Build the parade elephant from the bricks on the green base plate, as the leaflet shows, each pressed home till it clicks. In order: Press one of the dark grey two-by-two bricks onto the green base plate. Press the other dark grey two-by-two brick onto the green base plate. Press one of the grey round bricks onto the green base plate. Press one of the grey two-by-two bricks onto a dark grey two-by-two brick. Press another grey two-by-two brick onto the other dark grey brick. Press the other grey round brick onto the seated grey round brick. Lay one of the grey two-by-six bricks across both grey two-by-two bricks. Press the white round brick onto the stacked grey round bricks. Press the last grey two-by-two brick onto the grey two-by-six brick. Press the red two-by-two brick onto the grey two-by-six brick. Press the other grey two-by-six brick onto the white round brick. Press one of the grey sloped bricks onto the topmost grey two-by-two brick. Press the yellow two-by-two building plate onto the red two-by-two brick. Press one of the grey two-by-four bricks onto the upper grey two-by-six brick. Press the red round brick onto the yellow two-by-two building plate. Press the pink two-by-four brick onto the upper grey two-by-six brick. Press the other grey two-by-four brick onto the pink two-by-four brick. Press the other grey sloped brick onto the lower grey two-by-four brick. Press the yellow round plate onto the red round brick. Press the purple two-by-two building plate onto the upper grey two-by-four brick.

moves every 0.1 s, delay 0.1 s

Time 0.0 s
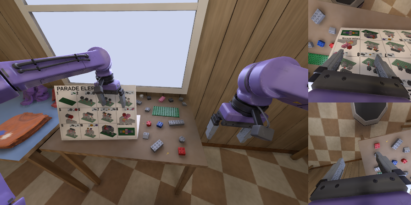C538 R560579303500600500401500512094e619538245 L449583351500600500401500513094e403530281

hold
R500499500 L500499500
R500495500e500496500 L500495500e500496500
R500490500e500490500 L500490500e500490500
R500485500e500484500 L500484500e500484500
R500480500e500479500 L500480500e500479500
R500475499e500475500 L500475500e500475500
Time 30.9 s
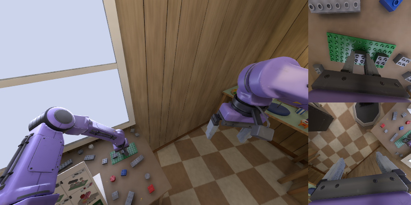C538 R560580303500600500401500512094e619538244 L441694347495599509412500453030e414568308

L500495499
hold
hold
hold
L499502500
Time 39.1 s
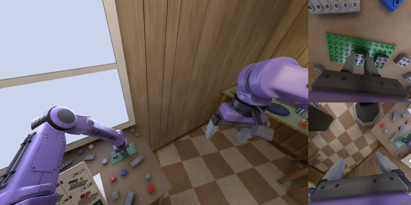C538 R560580303500600500401500512094e619538245 L441695347495599510411500454030e415568310

L498503499499497500500
hold
L498503499499500500500
L498503499500502500500
L498504499500503500500
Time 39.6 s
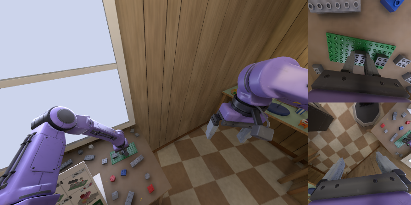C538 R560580303500600500401500512094e619538245 L441695347495599510412500452030e415568310

L498504500500501500500
L499503500499498500500
L499503500499497500500
L499503499499499500500
L499504499500502501500
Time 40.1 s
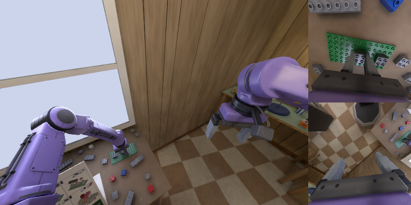C538 R560580303500600500401500512094e619538245 L441695347495599509412501452030e415568309

L500503499500503501500
hold
L499503498499499500500
L499504498500497499500
hold
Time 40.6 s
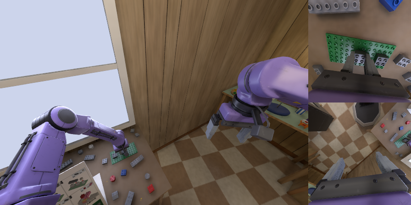C538 R560580303500600500401500512094e619538245 L441695347495599510412500452030e416568310

L498503498499500500500
L499503499499503501500
hold
L500503500499503501500
hold
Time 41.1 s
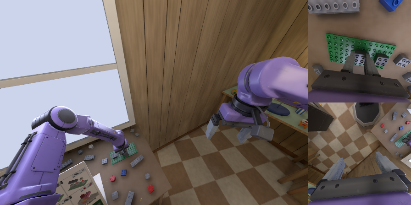C538 R560580303500600500401500512094e619538245 L441695347495599510411500454030e416568310

L499503500500501500500
hold
hold
L498503501
hold
L498503502
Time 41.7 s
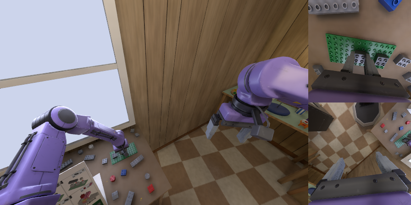C538 R560580303500600500401500512094e619538245 L441695347495599510411500454030e416568310

L499503502499500500500
L499503502500498500500
L500503502500496500500
L501503502500498500500
L500503501
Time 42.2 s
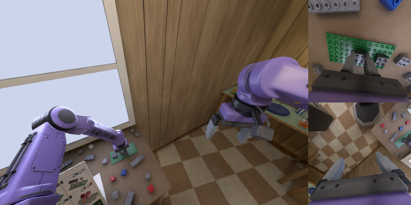C538 R560580303500600500401500512094e619538245 L441695348495599509412500452030e416568310

L500503500500501500500
hold
L500503500500502500500
hold
L501503500500503500500
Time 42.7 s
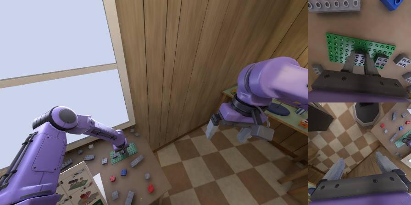C538 R560580303500600500401500512094e619538245 L441695348495599510412500453030e416568310

L502503499499504500500
L502503498499503500500
L502504498500499499500
L501503499500497499500
L501503498
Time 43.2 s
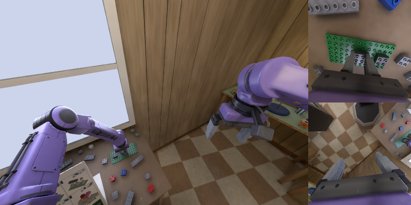C538 R560580303500600500401500512094e619538245 L441695347495599510411500454030e417568310

L500503497499501500500
L500503497499503500500
L499504497
L498503498499500500500
L497503498500498500500
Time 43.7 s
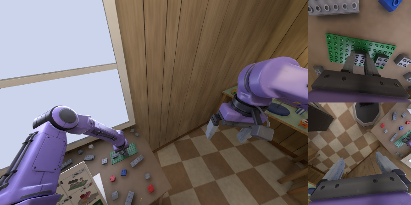C538 R560580303500600500401500512094e619538245 L441695347495599510411500455030e416568310

L497503498500497500500
L497503499500500500500
L497503500499502500500
L496503501499503500500
L497503502499501500500
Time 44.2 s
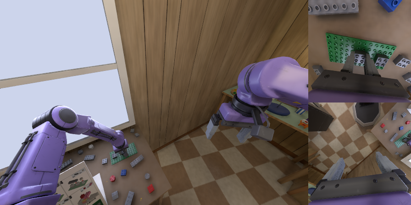C538 R560580303500600500401500512094e619538245 L441695347495599510411500454030e416568310

L498503502500498500500
L499503503500497500500
L500503503500499500500
L500503501
L500503500500502501500
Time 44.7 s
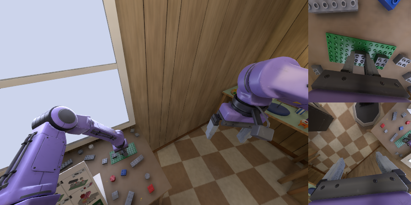C538 R560580303500600500401500512094e619538245 L440695347495599509411500454030e416568310

hold
hold
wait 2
L500504500
L499505500
hold
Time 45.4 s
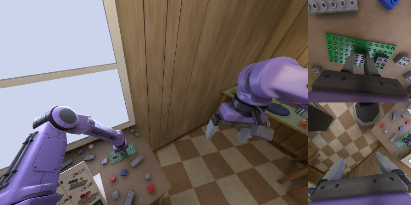C538 R560580303500600500401500512094e619538245 L440695347495599510411500455030e417568310

L499506501500500500500
L499507501
hold
L499508501
hold
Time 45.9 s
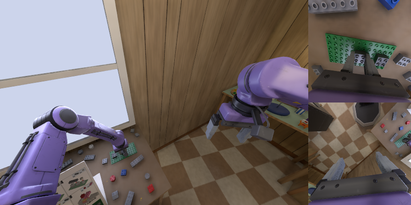C537 R560580303500600500401500512094e619538245 L440696348495599510411500455030e416568311

hold
L499501502
hold
hold
L500501501
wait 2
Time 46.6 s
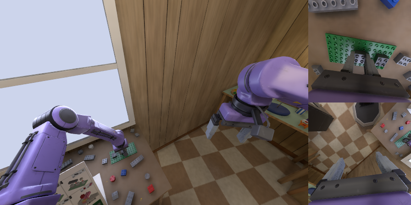C538 R560579303500600500401500512094e619538245 L440695348495599510411500455030e417568310

hold
L500502500
hold
L500502500500500500510
L500502500500500500508
L500500500
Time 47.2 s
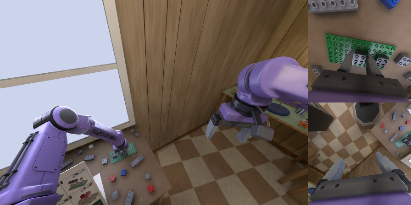C538 R560580303500600500401500512094e619538245 L440696347495599510411500455039e417568310

L501490499500501500500
L505478496500502500500
L518476486498513499500e497480495
L535484471496526499500e503486498
L548493460494540499500e507495501
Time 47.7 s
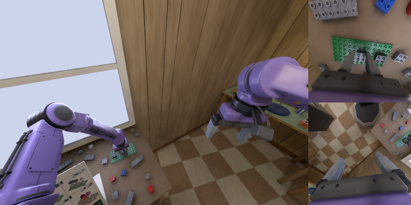C538 R560580303500600500401500512094e619538245 L445689343497600509406500466038e416563309

L554498455493548499500e512501504
L555499454493547500500e519503506
L555500453494540500500e528503508
L555500453496526500500e537500508
L555500453e544499507
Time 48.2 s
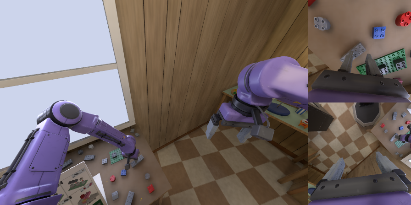C538 R560580303500600500401500512094e619538245 L468689325500600501403500525038e426563311

L552500456499505500500e546499505
L548500459499501500504
L539502467
L529505475
L517505485
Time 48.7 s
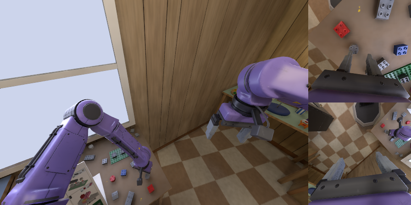C538 R560580303500600500401500512094e619538245 L487690309500600500404500529042e443563313

L508503493
L503501497
hold
hold
L500500500
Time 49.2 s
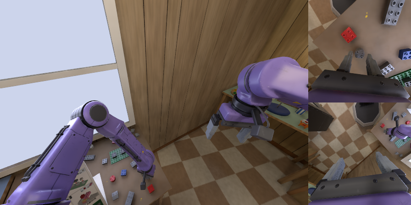C538 R560580303500600500401500512094e619538245 L489690307500600500404500528042e446564313

L500502500
L500506500
L500510499
L500513499
L500513500e501513502
L500513501
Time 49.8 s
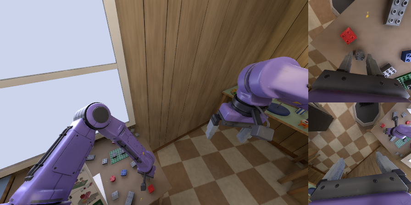C538 R560580303500600500401500512094e619538245 L489694307500600500404500528042e447567313

L500512500
hold
L500504500500501500478
hold
hold
